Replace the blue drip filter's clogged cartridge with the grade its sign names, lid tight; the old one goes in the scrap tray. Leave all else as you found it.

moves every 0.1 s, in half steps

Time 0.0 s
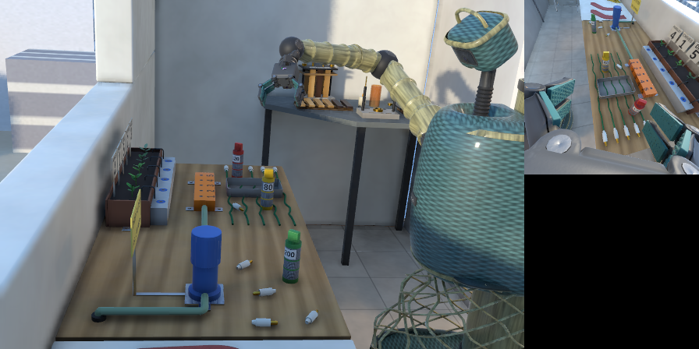C519 R522593711483566426406513533112e630573821

R501500498
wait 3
Re499494502
hold
Re501490502
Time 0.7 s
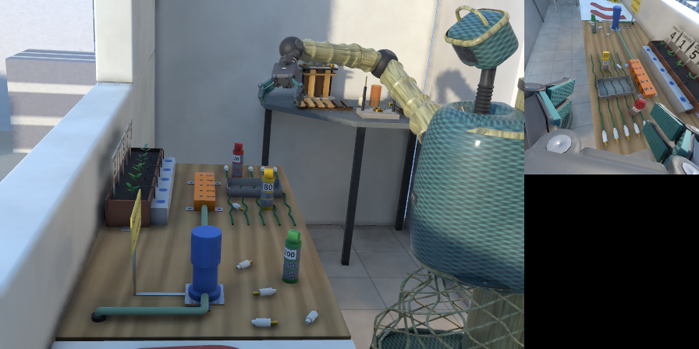C519 R522593711483566426406513533112e630572821

Re501490502
Re499486502
Re499488504
Re499486504
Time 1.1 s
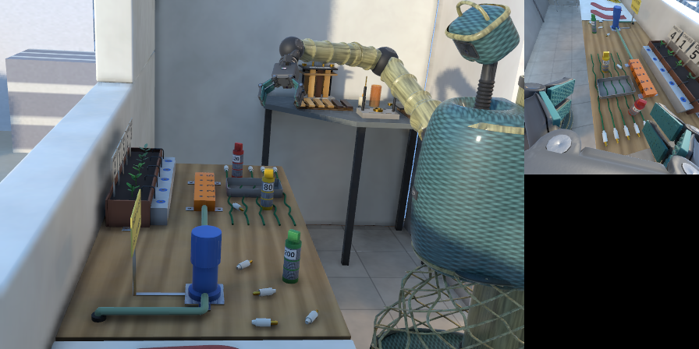C519 R522593711483566426406513533112e630570822

R500502500e501484504
Re501482502
Re499480504
Re499480504
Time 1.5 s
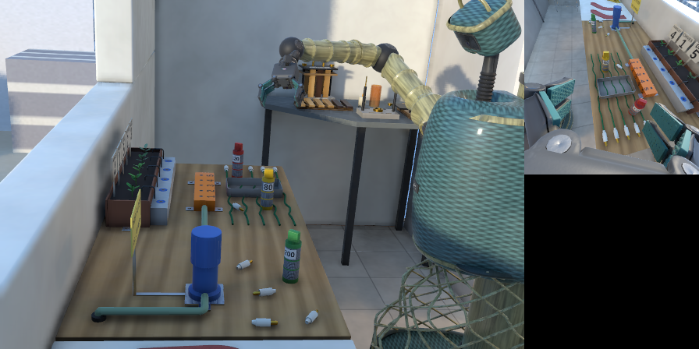C519 R522594711483566426406513533112e630566823

Re499478504
Re499478504
Re499476504
Re499474504
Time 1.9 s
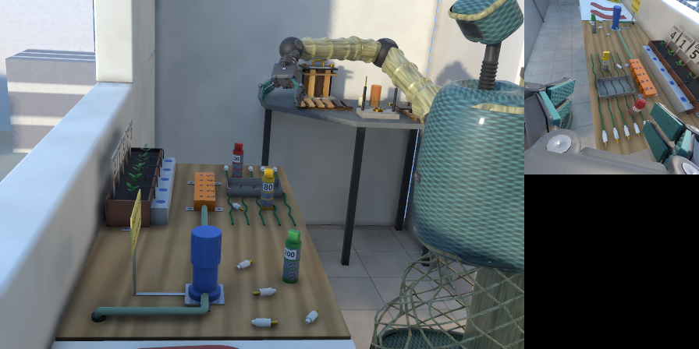C519 R522594711483566426406513533112e629561824

Re499474504
Re499472504
Re497472503
Re497470503
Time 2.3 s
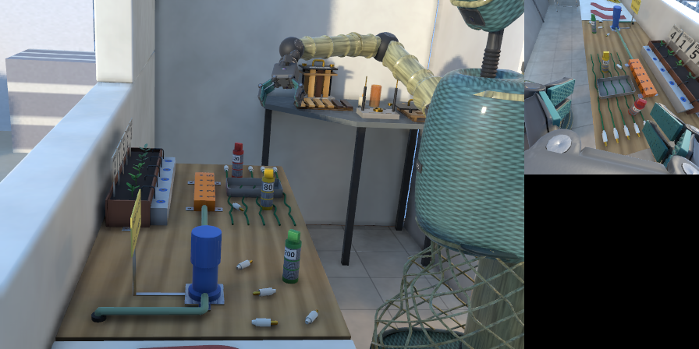C519 R522594711483566426406513533112e629555824

Re497470503
Re497470503
Re497470503
R501498498e497470503
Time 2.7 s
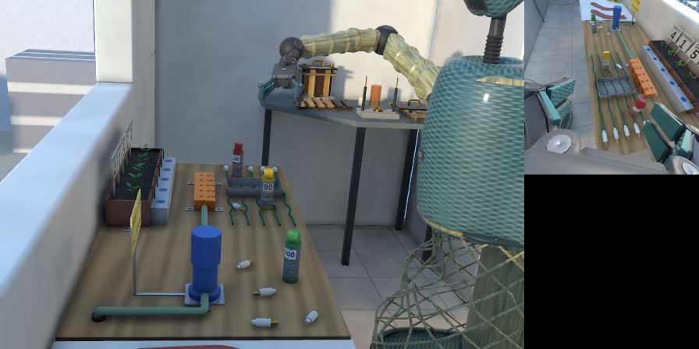C519 R522594711483566426406513533112e628549825

Re497468503
Re496466501
Re496470501
Re496474501
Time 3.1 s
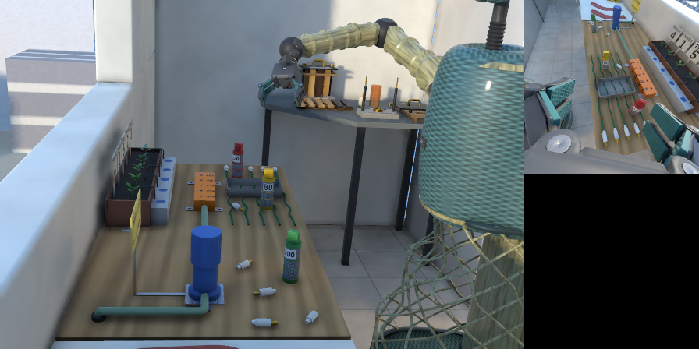C519 R522594711483566426406513533112e627542825

Re496474501
Re496474501
Re496474501
Re496476501
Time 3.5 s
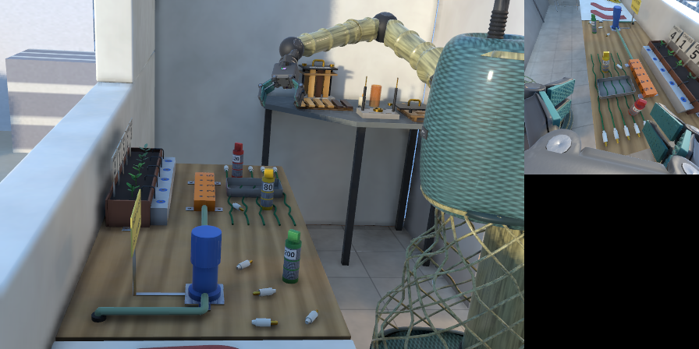C519 R522594711483566426406513533112e626537826

R500498500e496476501
Re496476501
Re494476500
R501498498e494474500
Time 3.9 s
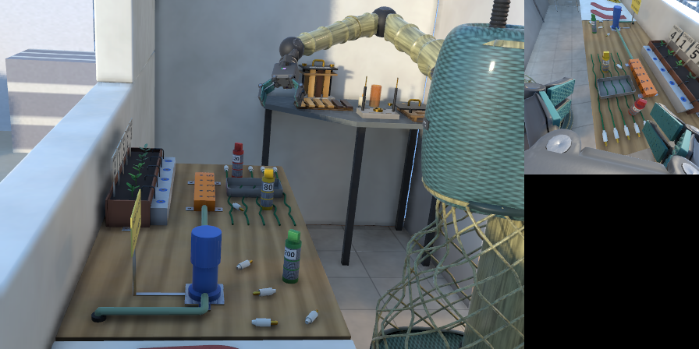C519 R522594711483566427406513533112e625532826

Re494474500
Re494474500
Re494474500
Re492474500
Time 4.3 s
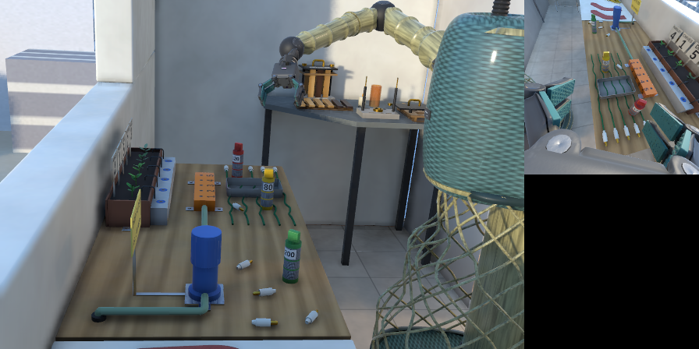C519 R522593711483566426406513533112e623526826

Re492472500
Re492472500
Re492472500
R501498498e492472500
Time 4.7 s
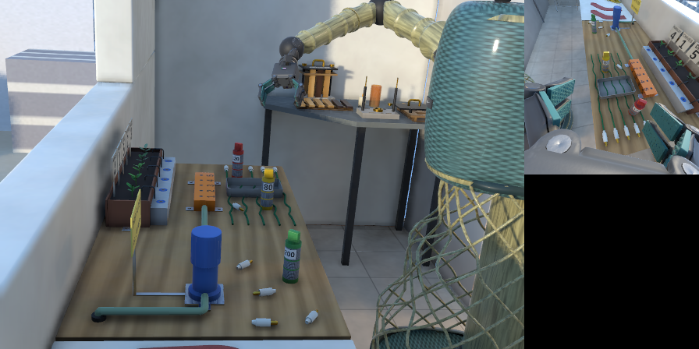C519 R522594711483566426406513533112e621520826

Re490472499
Re490470499
Re490470499
Re490472499
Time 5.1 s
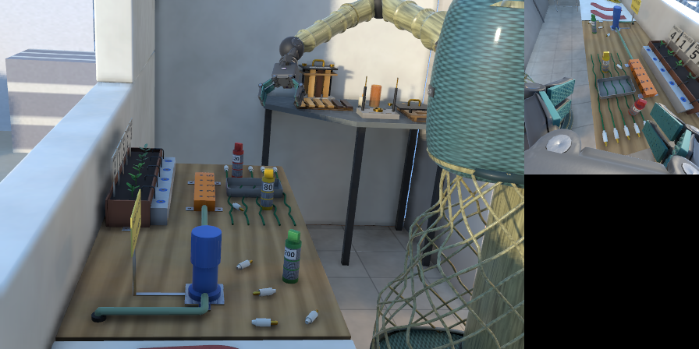C519 R522594711483566427406513533112e619514825

Re490476499
Re494478500
Re494482498
R500496500e496484499
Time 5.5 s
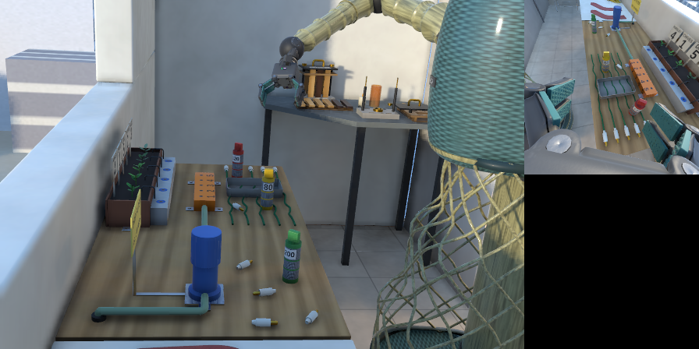C519 R522594711483566427406513533112e617510825

R500496500e496486499
Re496488501
hold
R501498498e496490499
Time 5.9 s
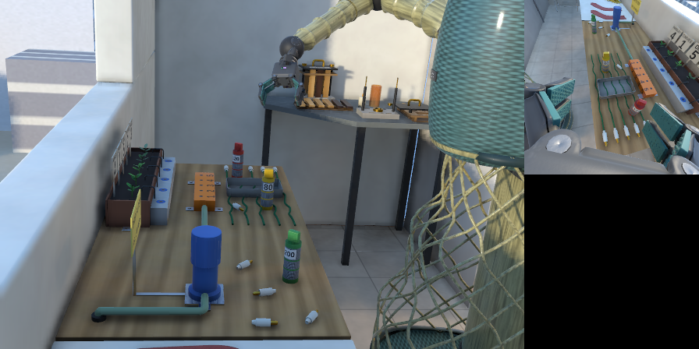C519 R522593711483566427406513533112e616507825

Re498492499
hold
hold
hold
hold
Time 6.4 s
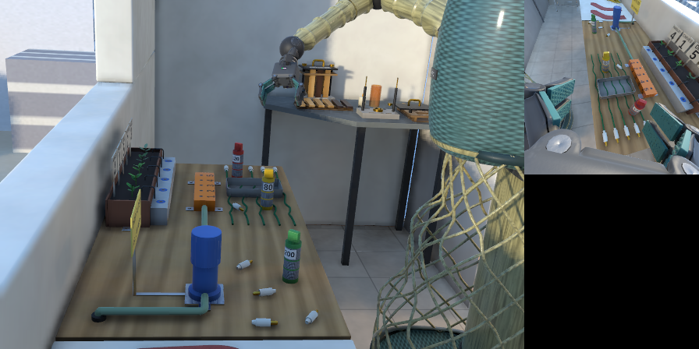C519 R522593711483566427406513533112e616507825

B500500502
B500500509
B500500521
B500500534
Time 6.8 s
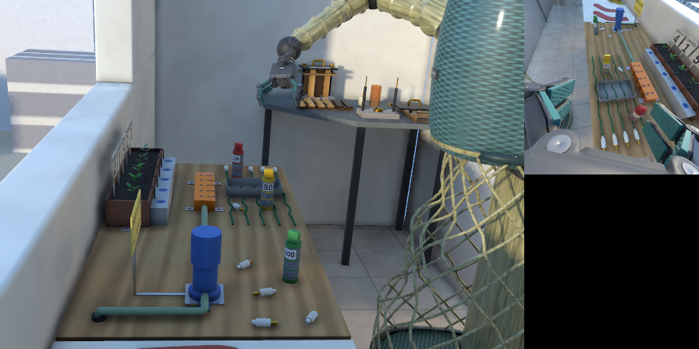C519 R520593705486566426405513529112e611507823

R497500495 B500500545
B500500555
R499498496 B500500563
B500500570
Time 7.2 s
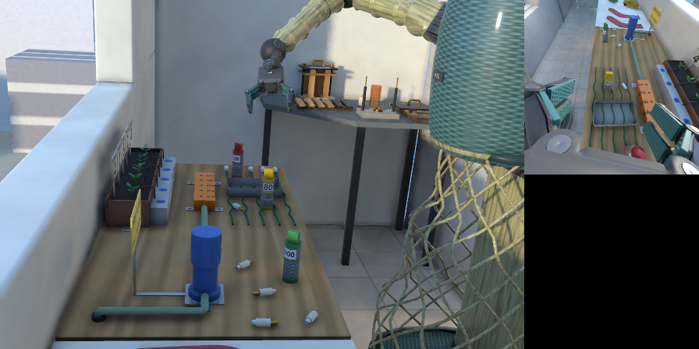C519 R512593677499566425402513512112e584506810

R499500496 B500500575
B500500578
B500500578
R502498499 B500500577
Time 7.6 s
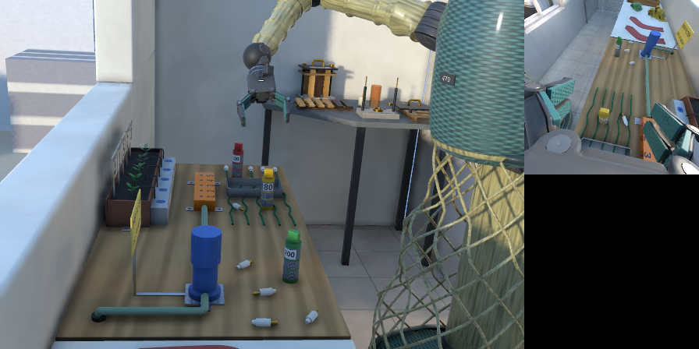C519 R510593638517566427401513489112e549506785

B500500573
B500500566
R502498501 B500500560
B500500550
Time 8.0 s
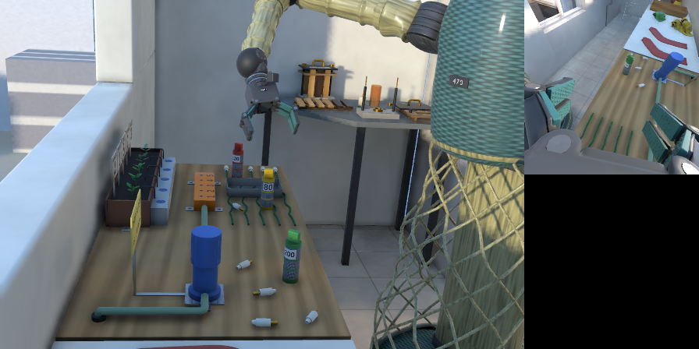C519 R515593607530566431405513471112e524506756

R501498502 B500500538
B500500527
B500500515
R499498502
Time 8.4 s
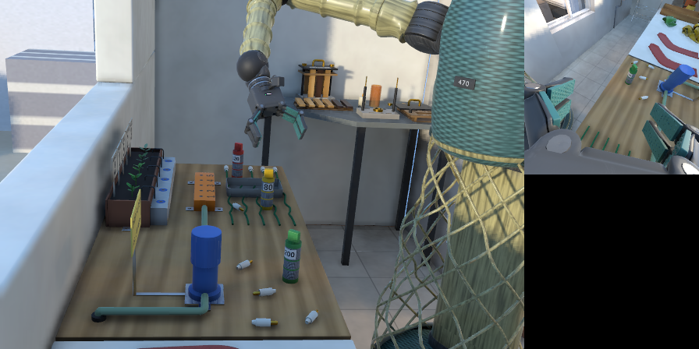C519 R518593596535566433408513464112e516506743

hold
hold
R502500501
hold
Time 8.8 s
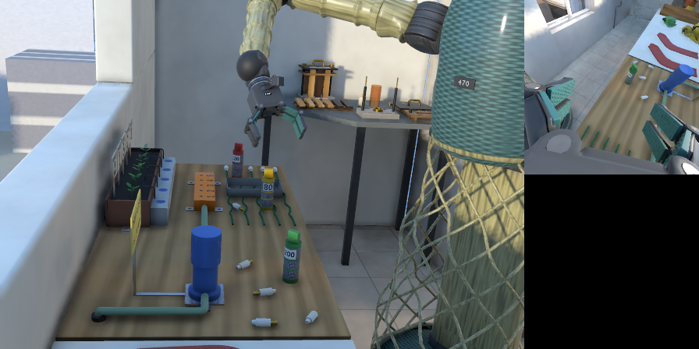C519 R518593597535566433407513464112e516506743

hold
hold
R489500474503514503500
R478502448507528504500
R474502434509532505500e478416412
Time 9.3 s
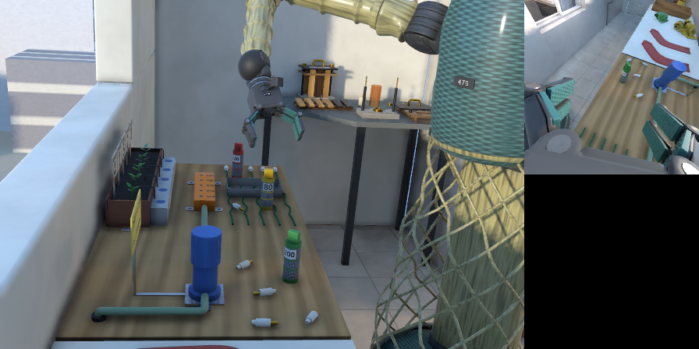C519 R515594592527568432404512474112e514500737

R476504434508530507500e482408399
R476502441508528507500e491394383
R476504447511524505500e499386368
R475504449512522503500
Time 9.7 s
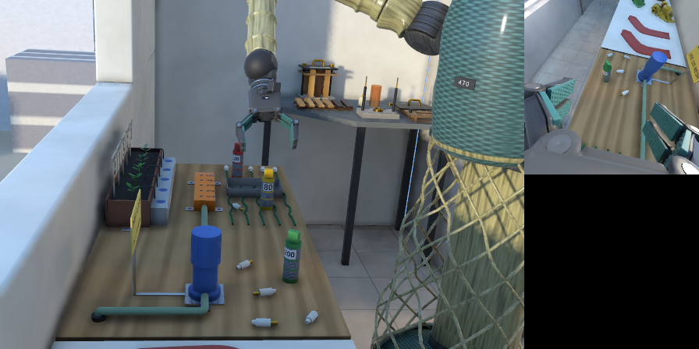C519 R510595579511573433401510494112e511480714

R476506447512520503500
R475508445513520504500
R472508440515518505500
R473510438517518505500
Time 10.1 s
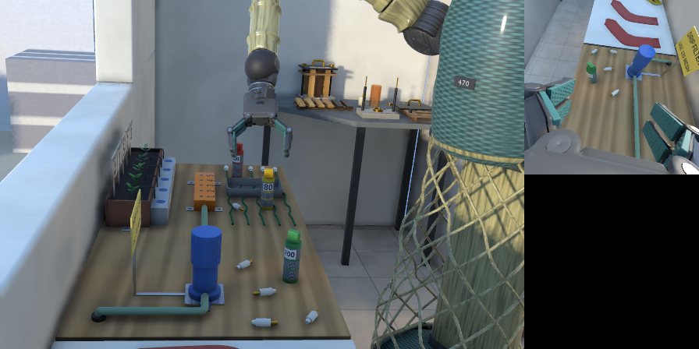C519 R504596567500579439401507509112e515462683

R465514427522518502500
R459516413527518502500
R457520406529516500500
R456522402531514501500e552506332
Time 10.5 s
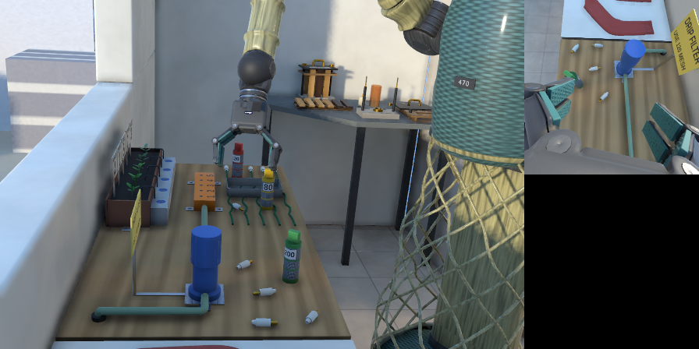C519 R495599549493589455403504523112e524456649

R454524401534510499500e557522329
R457524400536508498500e561540328
R457526400537506494500e563564335
R456528403535502494500e564586342
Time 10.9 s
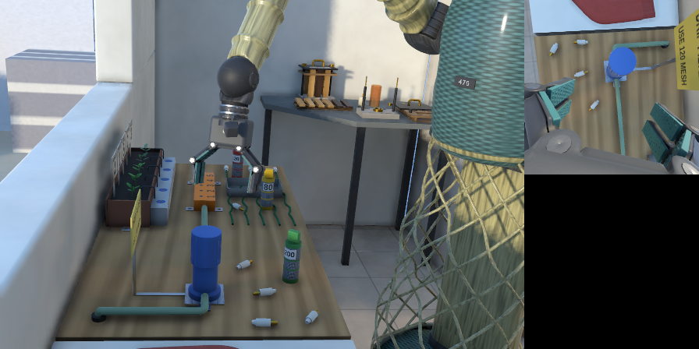C519 R486604528494598479404501529112e535465615

R462526410533498493500e557604358
R469522422529498494500e536612394
R481514451518498495500e516584440
R491506483e505538476
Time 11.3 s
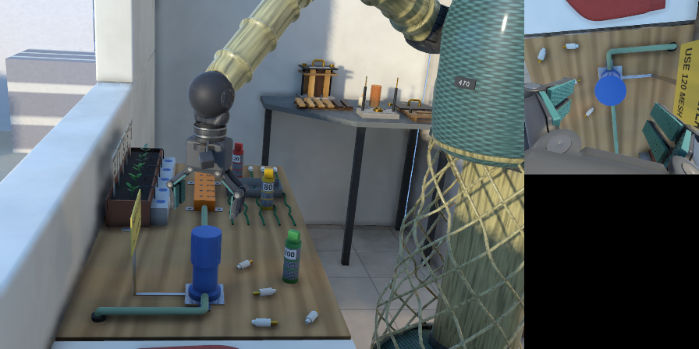C519 R479609512501600500404501528112e543487592

R498500499e501506496
R500500506e499498502
Re499496502
R500500500502500501500
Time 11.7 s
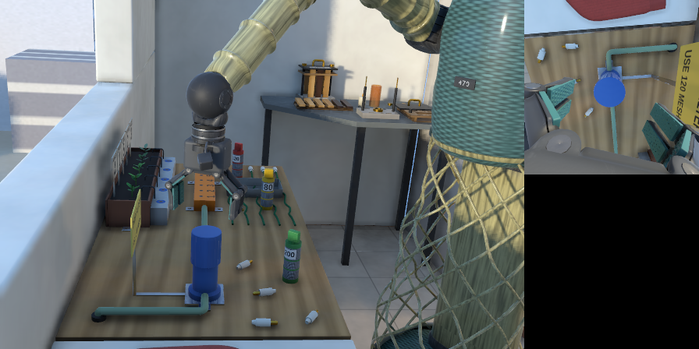C519 R479609512500600499404500528112e543487591

R500508500502500501478
R502528499
R502550499
R504568495
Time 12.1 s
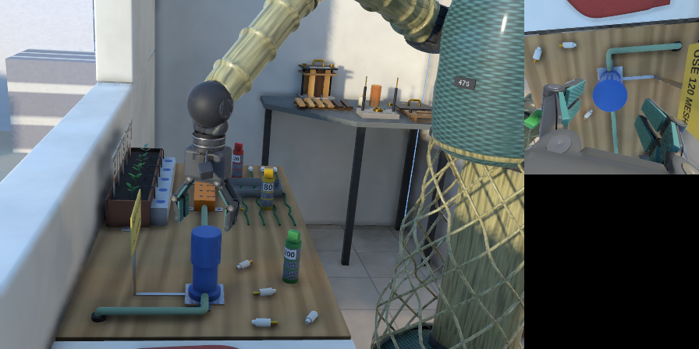C519 R479615511500600500404500528090e543492590

R504570495
R506558495e491542495
R505538497
R502518499
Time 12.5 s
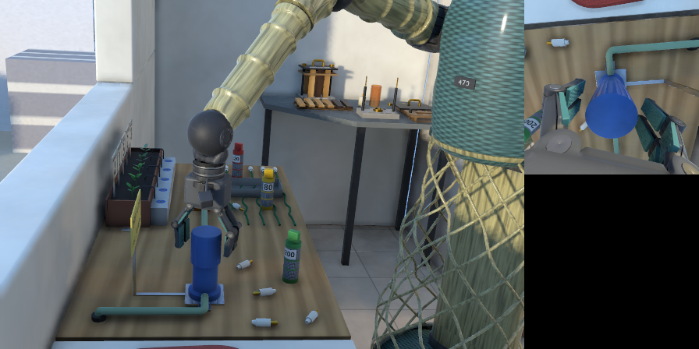C519 R480627511500600501404500528090e541501588

hold
hold
R500498500500500500460
R500498500500500500460
R500500500500500500460
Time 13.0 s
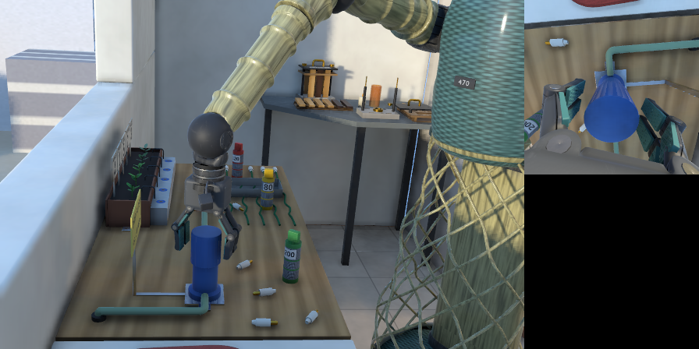C519 R480628511500600500404500528090e541501588

hold
hold
R502498501500500500460
R502498501500500500477
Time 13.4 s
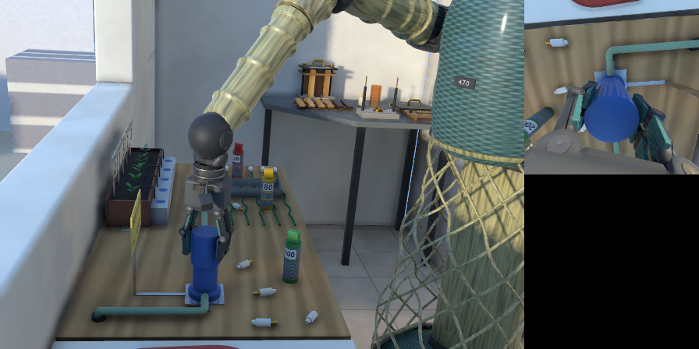C519 R480628510500600500404500528058e541501588

hold
R500500500500486500500
R500500500500446500500
R502500501500408500500
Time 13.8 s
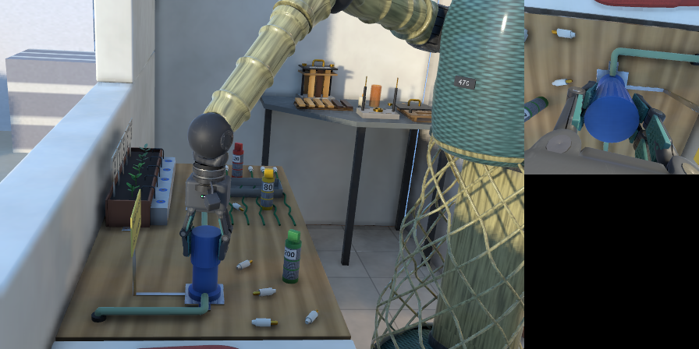C519 R480628510500600500400500503057e540502589

R502500501500392500500
R502500501500388500500e470506531
R502500499500390500500
R502500499501392498500
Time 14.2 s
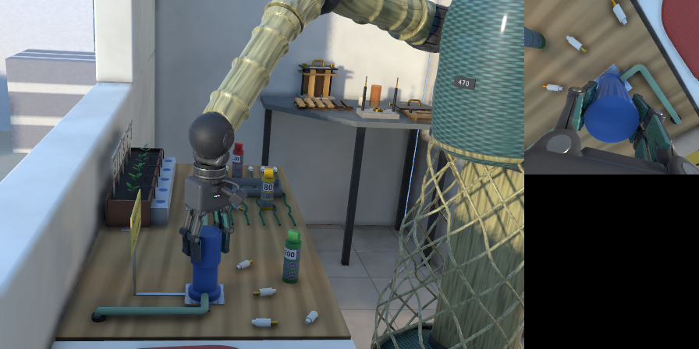C519 R480628511499600500430500429057e535503594

R502500499501390498500
R502500499501390498500e473516528
R502500499501392498500
R502498499501392498500
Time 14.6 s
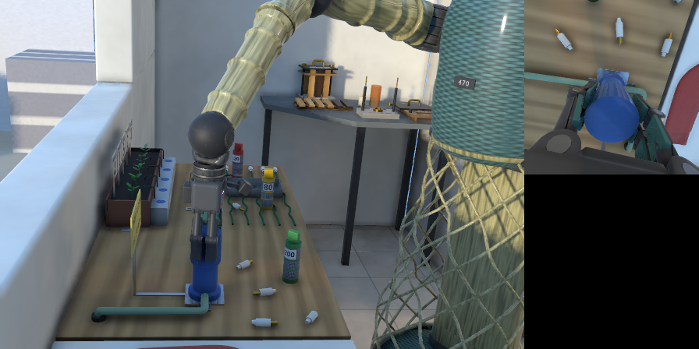C519 R480627511500600500503500400057e529505600

R504498499500390500500
R505498497500390500500e477520522
R505498497502392501500
R505498497502392501500
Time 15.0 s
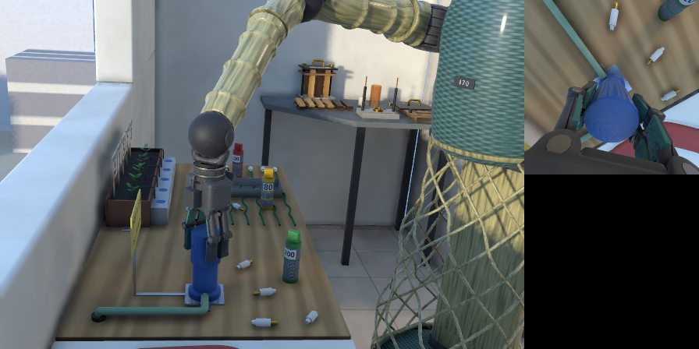C519 R480627511500600500575500433057e525509605

R505498497502390501500
R505498497502390501500e484522518
R505498497500392500500
R505498497500390500500
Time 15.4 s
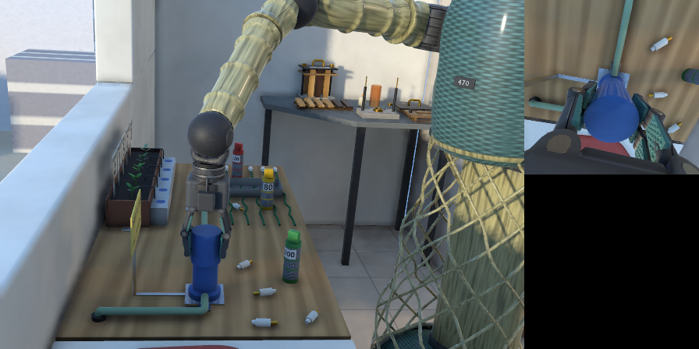C519 R480627511500600500600500508057e522513608

R505498497500390500500
R506498495500390500500e489518516
R506498495498392499500
R506498495498392499500
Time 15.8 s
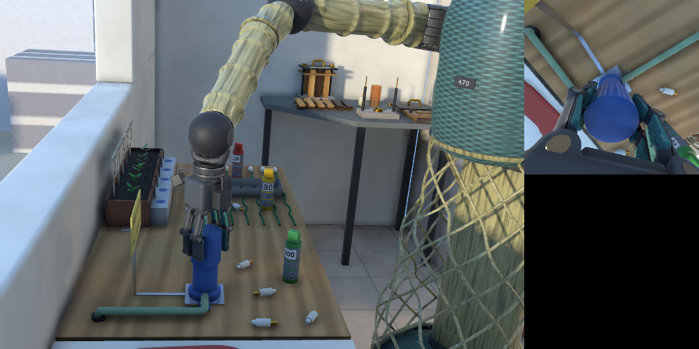C519 R479627511500600501563500578057e519516611

R506498495498394499500e490516512
R506498495498394499500
R506498495500394500500e492518514
R506498495500396500500
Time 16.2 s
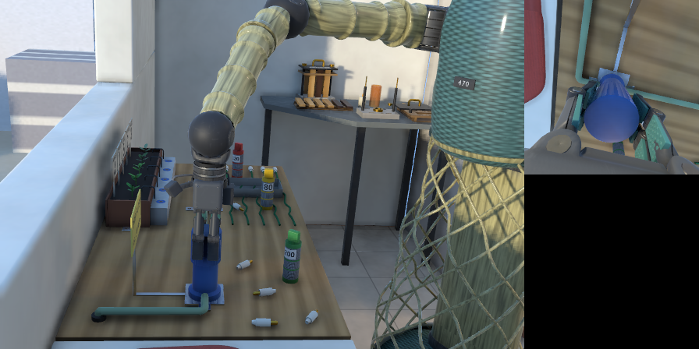C519 R479627511499600500489500599057e518520614

R506498495500396500500
R506498495500396500500
R506498495500396500500e493518508
R506498495500398500517
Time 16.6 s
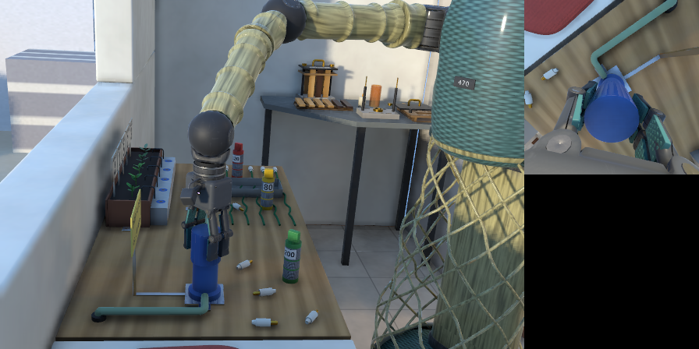C519 R479627511500600500423500564058e516522616

R506498495500430500500
hold
R501498498500496500500
hold
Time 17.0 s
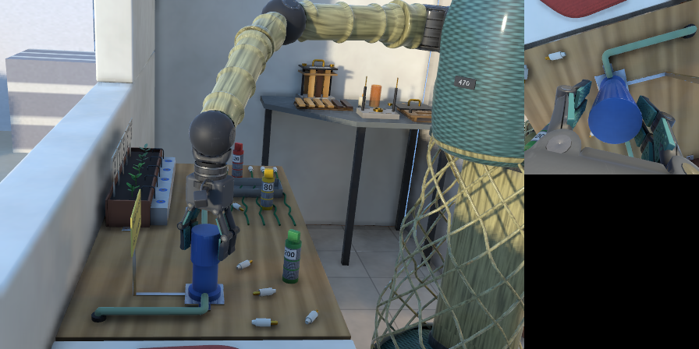C519 R480627510500600500411500545074e516523616

R500500500
hold
hold
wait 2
R500500500500544500500
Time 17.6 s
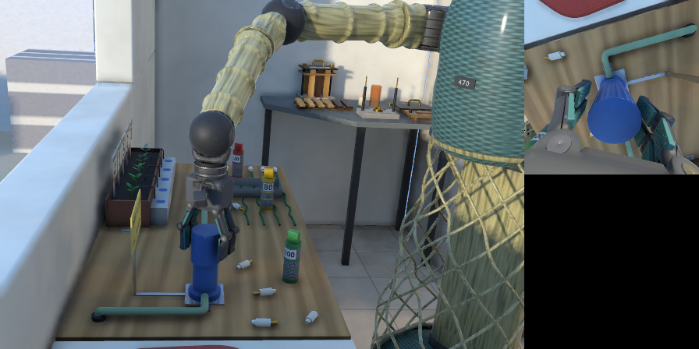C519 R480627511500600500411500546074e516524616

R502500501500588500500
R502498501501604498500e514466479
R501500502501606498500e521456471
R498496499500608500500
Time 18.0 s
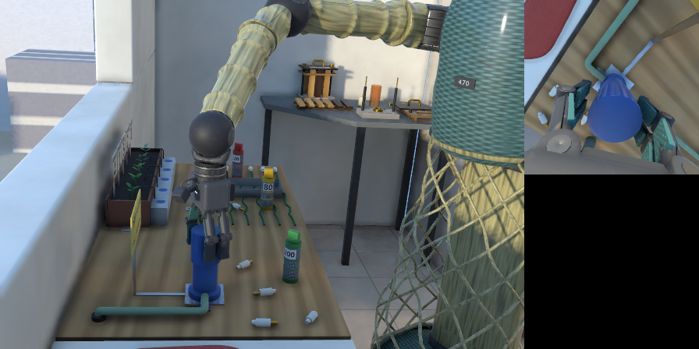C519 R480627511500600500462500592074e519517612

R500498500500608500500
R499500502500606500500
R500500500500606500500
R500498500500608500500
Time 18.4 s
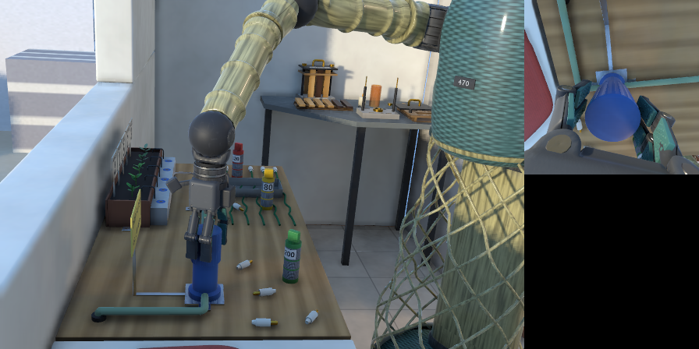C519 R480627511500600500540500592074e522512608

R502498501500610500500e511486483
R502500501501612498500
R498500501500612500500
R498500499500612500500
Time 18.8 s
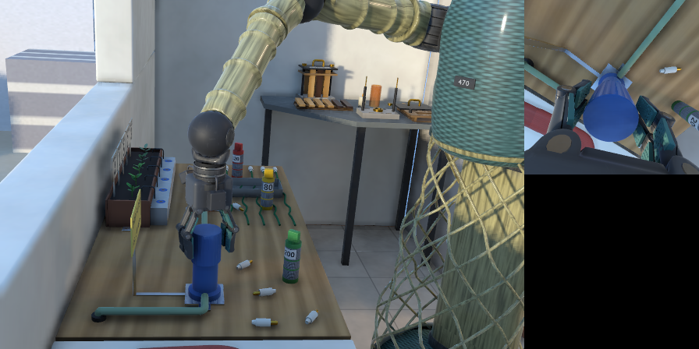C519 R480627511500600500594500533074e525508604

R502498499500612500500e518484480
R502498501500612500500
R499498502500612500500
R498500501500612500500
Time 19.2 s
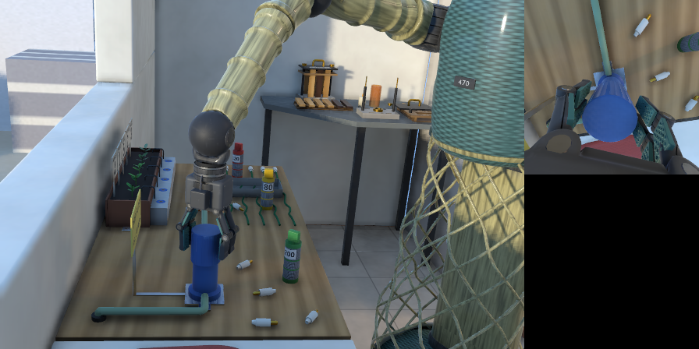C519 R480627511500600500588500452074e530505599

R500500500500612500500
R500498500500612500500e521490477
R500498500500612500500
R499500502500612500500
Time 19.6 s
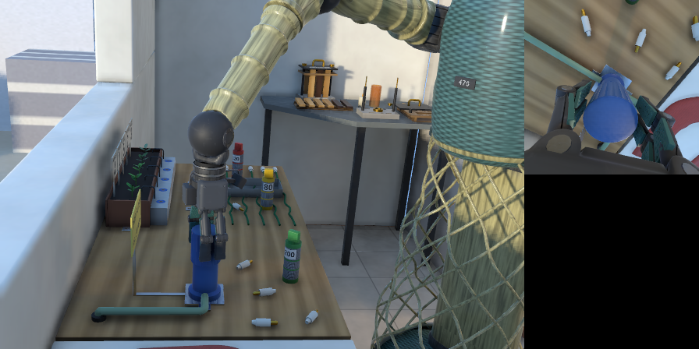C519 R480627510500600500524500403074e535502594

R502500501500612500500
R502500501500582500500
R500498500500536500500
R498498501500508500500
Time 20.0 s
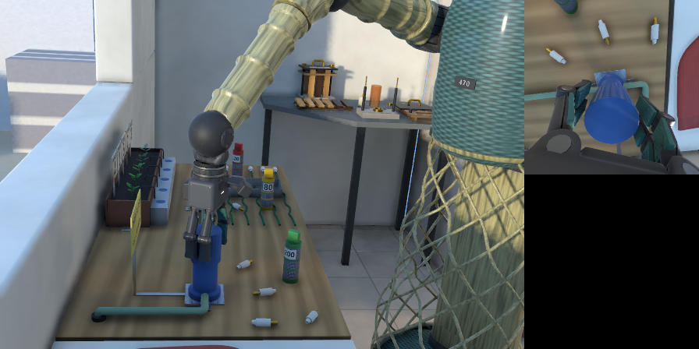C519 R480627510500600500466500406074e539501590

R500500500500500500471
hold
hold
R500498500
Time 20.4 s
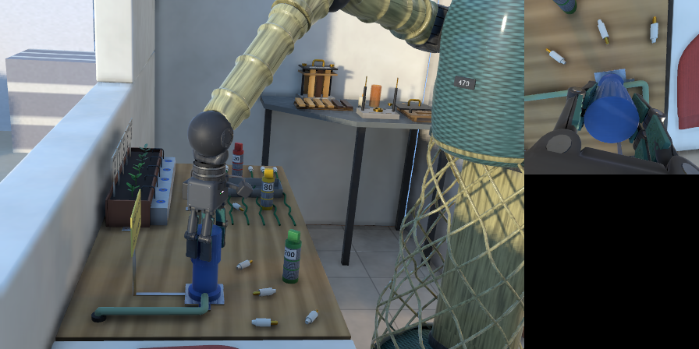C519 R480627510500600500466500406057e539501590

hold
R500498500500470500500
R502498501500426500500e477504522
R502498501500398500500
